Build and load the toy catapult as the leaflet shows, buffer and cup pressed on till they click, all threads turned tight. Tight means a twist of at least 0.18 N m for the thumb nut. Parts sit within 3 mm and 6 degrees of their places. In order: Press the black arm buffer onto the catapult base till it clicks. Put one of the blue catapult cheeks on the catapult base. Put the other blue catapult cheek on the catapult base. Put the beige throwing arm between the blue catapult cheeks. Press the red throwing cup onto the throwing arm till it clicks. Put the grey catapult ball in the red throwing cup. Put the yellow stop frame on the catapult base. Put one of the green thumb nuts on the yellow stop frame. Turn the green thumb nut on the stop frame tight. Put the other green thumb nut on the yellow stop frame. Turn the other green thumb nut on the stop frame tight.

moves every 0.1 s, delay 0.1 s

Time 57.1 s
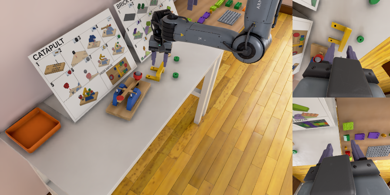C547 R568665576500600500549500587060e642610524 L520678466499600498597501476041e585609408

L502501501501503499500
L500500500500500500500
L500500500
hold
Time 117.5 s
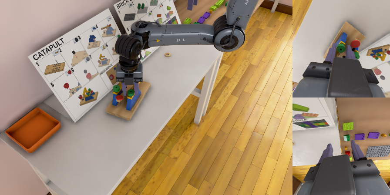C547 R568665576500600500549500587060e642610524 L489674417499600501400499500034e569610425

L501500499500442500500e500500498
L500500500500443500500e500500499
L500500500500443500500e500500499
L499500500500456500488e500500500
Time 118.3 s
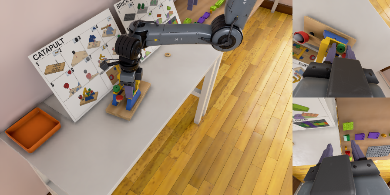C547 R568665576500600500549500587060e642610524 L489674417500600500485500401034e568610424

hold
L500500500500513500500
L500501500500537500493
L500501500500553500500
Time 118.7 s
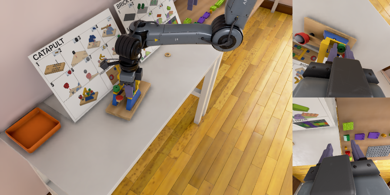C547 R568665576500600500549500587060e642610524 L489674417500600500482500402027e569610424

L500501500500558500504
L500501500500558500500
L500501500499558500500
L500501499499558500500
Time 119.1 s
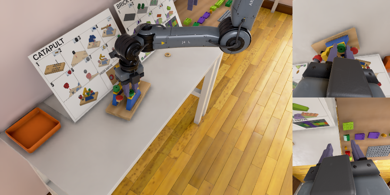C547 R568665576500600500549500587060e642610524 L489674417500600501411500454027e574610421

L500501499500559500500
L499501499500559500500
L499501500500558500500
L499501500500558500500
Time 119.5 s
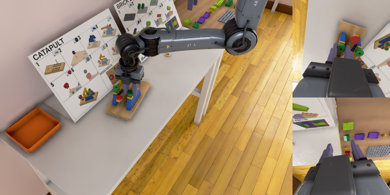C547 R568665576500600500549500587060e642610524 L489674417500600500405500530027e578610420

L499501500500559500500
L499501500500559500500
L499501500500558500500
L499501500500558500500
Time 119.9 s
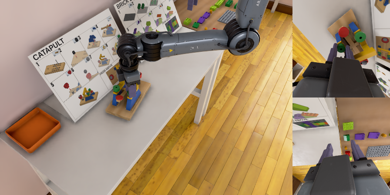C547 R568665576500600500549500587060e642610524 L489674417500600500475500597027e579610420

L499501500500558500500
L499501500500558500500
L499501500500559500500
L499501500500559500500
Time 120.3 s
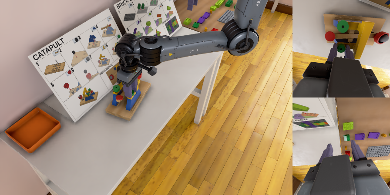C547 R568665576500600500549500587060e642610524 L489674417500600500550500586027e577610419

L499501501500558500500
L499502501500558500500e484499492
L499502501500558500500
L499502500500558500500
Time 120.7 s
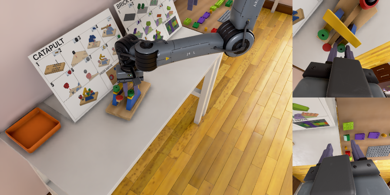C547 R568665576500600500549500587060e642610524 L489674417500600500599500515027e573610417

L499502500500559500500e491498491
L499502500500559500500e497499494
L499502500500558500500e499499495
L500502500500558500500e500500497
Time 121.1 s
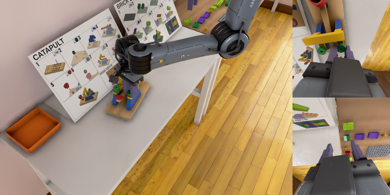C547 R568665576500600500549500587060e642610524 L489674417500600500565500424027e568610415

L500502500500558500500e499500496
L500502500500545500500e499500497
L500502500500522500500
hold
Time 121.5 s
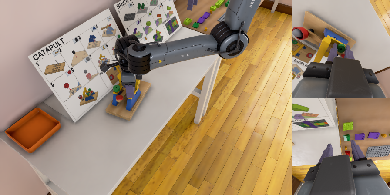C547 R568665576500600500549500587060e642610524 L489674417500600500489500401027e568610414

hold
L500502500500500500510
L500502500500500500507
hold
hold
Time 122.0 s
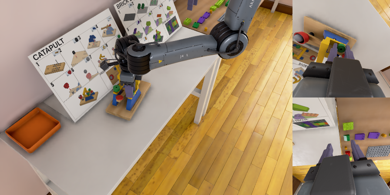C547 R568665576500600500549500587060e642610524 L489674417500600500484500401027e568610414

L499500499500495500500
L499499499500475500500
L500499500500453500500
L501500501500444500500
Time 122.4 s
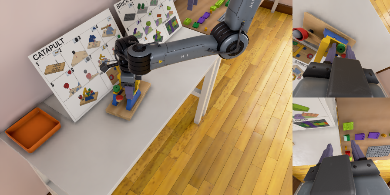C547 R568665576500600500549500587060e642610524 L488675417500600500501500400034e569610415

L500500500500443500500
L500500500499442500500
L500500500499442500500
L500500500500443501500
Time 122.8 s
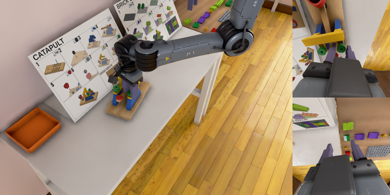C547 R568665576500600500549500587060e642610524 L489675417501600501571500430034e574610419

L500500500500443501500
L500500500499443500500
L500500500499443500500
L500500500500443500500
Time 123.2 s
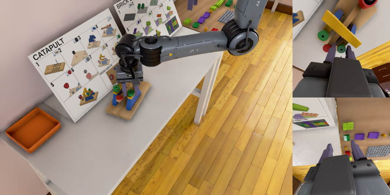C547 R568665576500600500549500587060e642610524 L489675417500600500597500522034e578610419

L500500500500442500500
L500500500500442500500
L500500500500443500500
L500500500500443500500
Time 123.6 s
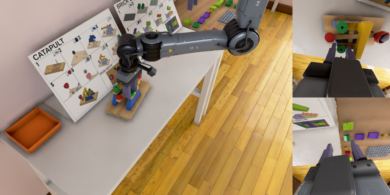C547 R568665576500600500549500587060e642610524 L489675417500600500553500585034e579610420

L500500500500443500500
L500500500500443500500
L500500500500443500500
L500500500500443499500e486499502
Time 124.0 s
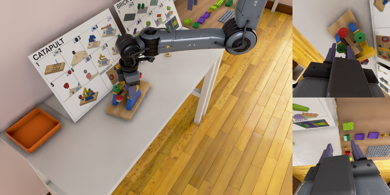C547 R568665576500600500549500587060e642610524 L489675417500600500457499590034e577610421

L499499500500443499500
L499499500499442500500
L500500499499442500500
L501501499500443500500
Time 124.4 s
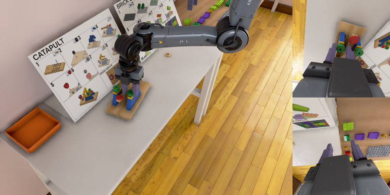C547 R568665576500600500549500587060e642610524 L488674417500600500402500522034e572610423

L500500501500443500500e492499504
L500500501500443499500e498500497
L501500498500443499500e499500497
L500500499500442500500e500500500
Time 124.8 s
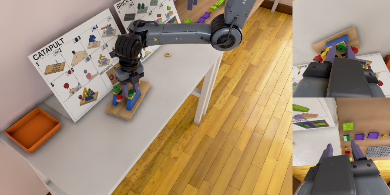C547 R568665576500600500549500587060e642610524 L489674417500600500422500438034e568610424

L499500501500446500488e501500500
L500500501500467500500
hold
L500500500500499500500
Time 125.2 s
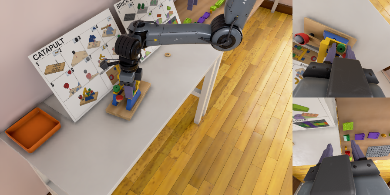C547 R568665576500600500549500587060e642610524 L489674417500600500481500402034e568610425

hold
hold
L500500500500504500500
L500501500500525500493
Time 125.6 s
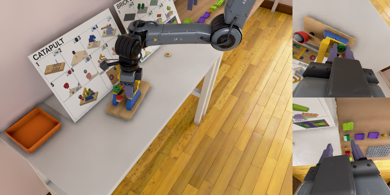C547 R568665576500600500549500587060e642610524 L489674417500600500484500401027e568610425

L500501500500547500500
L500502499500556500504
L500502499500558500500
L500502499499559500500
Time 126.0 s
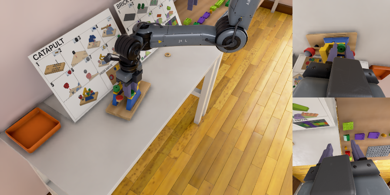C547 R568665576500600500549500587060e642610524 L489674417500600500432500427027e572610423

L500502499499559500500
L500502499500558500500
L499502499500558500500
L499502499500559500500
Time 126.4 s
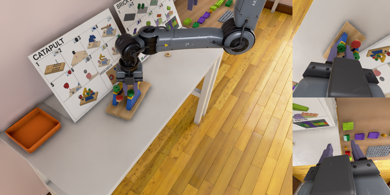C547 R568665576500600500549500587060e642610524 L489674418500600500400500508027e577610421

L499502499500558501500
L498502499500558501500
L498502499500559501500
L498502499500559501500
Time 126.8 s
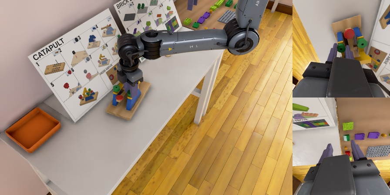C547 R568665576500600500549500587060e642610524 L489674417501600500444500583027e579610420

L498502499500559501500
L498502500500558501500
L498502500500558501500
L498503500500559500500
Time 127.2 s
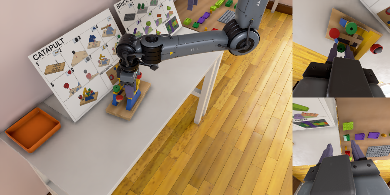C547 R568665576500600500549500587060e642610524 L489674417500600500530500596027e578610420

L498503500500559500500
L498503501500558501500
L498503501500558501500e485499490
L499503501500559500500
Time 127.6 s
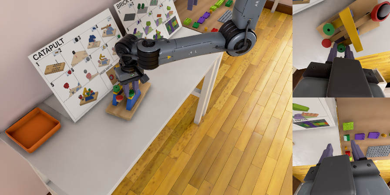C547 R568665576500600500549500587060e642610524 L489674417500600500589500546027e575610418

L499503501500559500500
L499503501500558500500e488497485
L499503501500558500500e495498490
L500503501500559500500e498499493
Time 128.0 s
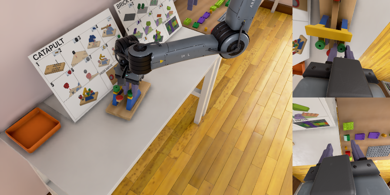C547 R568665576500600500549500587060e642610524 L489674417500600500587500450027e568610414

L500503501500559500500e499500494
L500503500501559500500e501500496
L500503500501555500500e500499495
L501503500500534500500
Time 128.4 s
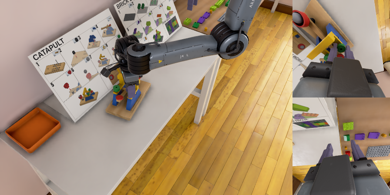C547 R568665576500600500549500587060e642610524 L489675417500600500515500401028e568609414

L501502500500512500500
L501502500500503500500
hold
L501502499500500500504
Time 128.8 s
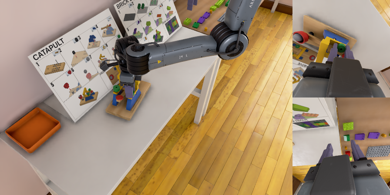C547 R568665576500600500549500587060e642610524 L488675417500600500485500401026e567609412

L501502499500502500500
L501502499500514500500e501501500
L501502499500524500500
L501501499500517500500e499500498
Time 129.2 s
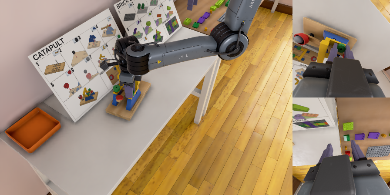C547 R568665576500600500549500587060e642610524 L488675417500600500480500402026e568609413

hold
hold
hold
hold
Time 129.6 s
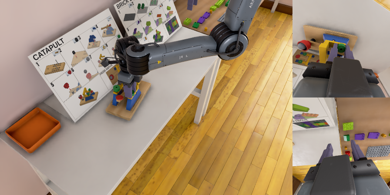C547 R568665576500600500549500587060e642610524 L489675417500600501462500408025e567609413

hold
hold
L501501499499501500510
L501501499499501500509
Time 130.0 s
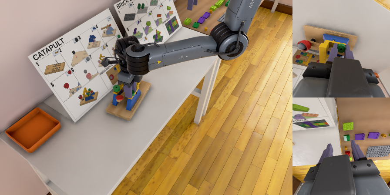C547 R568665576500600500549500587060e642610524 L489675417500600501462500408025e567609412

hold
hold
L500501499500500500500
L499500500
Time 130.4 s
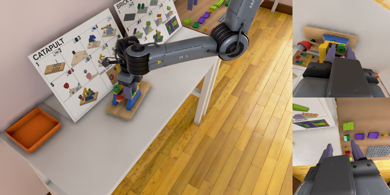C547 R568665576500600500549500587060e642610524 L489675417500600500461500408035e568609412

L499496500500493500500
L500491500500480500500
L499483501500473500500
L499474500500474500500
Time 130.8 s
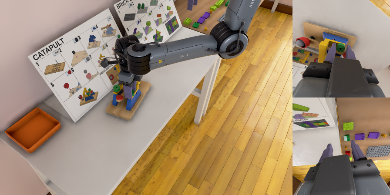C547 R568665576500600500549500587060e642610524 L489673417500600500475500403034e568610416

L497473490500482500516
L493479472
L490486457499498499500
L488494450
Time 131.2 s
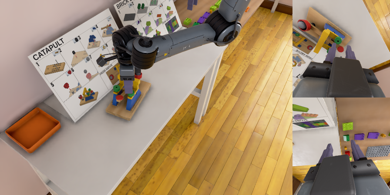C547 R568665576500600500549500587060e642610524 L487663412500600501501501400034e565609431

L487499449
L488500450
L489499455
L491499464
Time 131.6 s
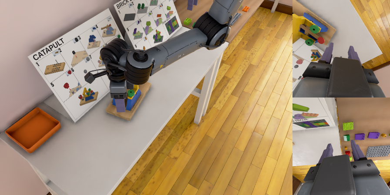C547 R568665576500600500549500587060e642610524 L482662389501600500502500400050e555607422

L494500477
L498500491
hold
L500500501
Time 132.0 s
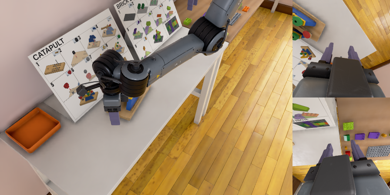C547 R568665576500600500549500587060e642610524 L479661378501600500502500400050e551606414

hold
hold
hold
hold
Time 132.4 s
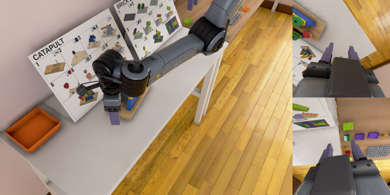C547 R568665576500600500549500587060e642610524 L479661378500600500502500400050e551606414

hold
hold
hold
hold
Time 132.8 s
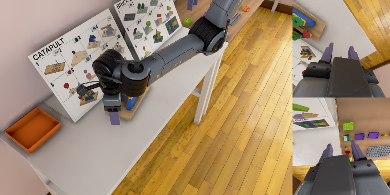C547 R568665576500600500549500587060e642610524 L479661378500600500502500400050e551606414

hold
hold
hold
hold
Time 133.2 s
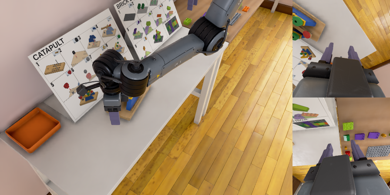C547 R568665576500600500549500587060e642610524 L479661378500600500502500400050e551606414

done
